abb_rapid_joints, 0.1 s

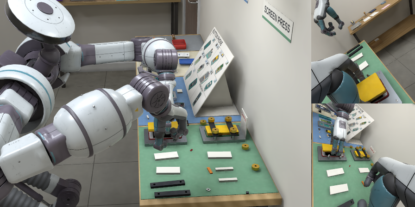R joints -10 98 63 118 111 -65 -13, 611 -350 162, -1 1 -100, 66 75 0, 22, tips 24 28 134, 25 85 135, 8 54 93. L joints 116 39 -73 120 93 -66 -7, 585 -51 56, 0 -1 -100, -6 100 -1, 52, tips 22 -21 153, 30 -93 154, 6 -93 154. Torso joints 278. Camera 593 -1417 838, -2 89 -45, 100 1 -2
T_ROB_R: MoveAbsJ [-10.4,98.3,62.9,118.3,111.4,-65.1,-13.4], vmax, fine, tool0;
T_ROB_R: g_MoveTo 21.6;
T_ROB_R: Set_thumb [24.3,28.0,134.2];
T_ROB_R: Set_index [25.3,85.4,134.9];
T_ROB_R: Set_middle [8.4,54.4,92.5];
T_ROB_L: MoveAbsJ [116.3,38.8,-72.7,120.2,93.0,-66.2,-6.6], vmax, fine, tool0;
T_ROB_L: g_MoveTo 51.7;
T_ROB_L: Set_thumb [21.8,-21.0,153.3];
T_ROB_L: Set_index [29.6,-93.0,154.5];
T_ROB_L: Set_middle [5.5,-93.2,154.2];
Set_torso [278.5];

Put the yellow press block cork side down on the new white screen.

T_ROB_R: MoveAbsJ [-10.3,98.3,62.9,118.4,111.4,-65.2,-13.4], vmax, fine, tool0;
T_ROB_R: g_MoveTo 16.8;
T_ROB_R: Set_thumb [24.3,32.9,133.2];
T_ROB_R: Set_index [25.2,84.2,135.2];
T_ROB_R: Set_middle [8.4,54.4,92.3];
T_ROB_L: MoveAbsJ [115.7,39.0,-74.0,120.3,92.1,-65.0,-7.0], vmax, fine, tool0;
T_ROB_L: g_MoveTo 37.2;
T_ROB_L: Set_thumb [22.4,-30.6,152.4];
T_ROB_L: Set_index [29.6,-87.2,153.6];
T_ROB_L: Set_middle [5.6,-89.4,153.2];
